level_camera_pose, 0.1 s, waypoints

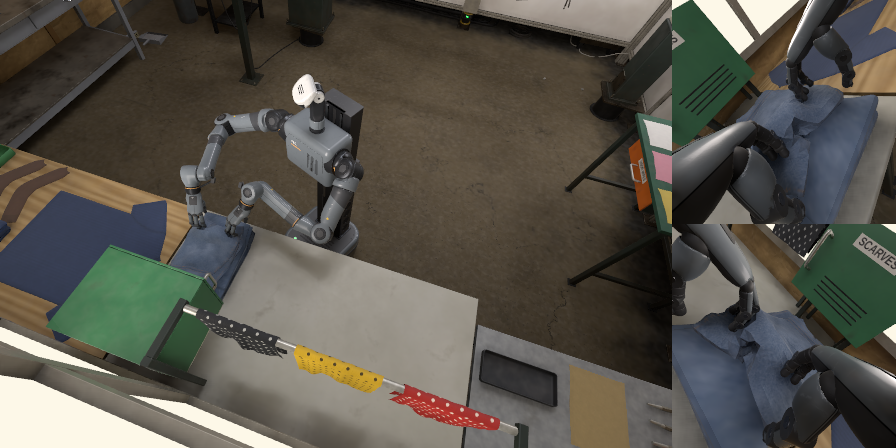R -557 1355 830, 0 100 -1, 6 -1 -100, 67, tips 16 10 124, 28 92 123, 6 93 123, -16 83 121. L -389 1360 795, 0 100 1, 72 -1 69, 62, tips 17 -10 123, 27 -84 125, 6 -93 123, -16 -83 121. Base. Camera 2290, 4 86 51, 100 -5 0
R361839458500600499506499400067t500500500i500500500m500500500r500500500 L403840449500600501572499569062t500500500i500500500m500500500r500500500 B500500500

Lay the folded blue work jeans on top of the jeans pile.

R360838457500600498500498400058i499492502m500492501 L402839448500600500566500575058m500509502
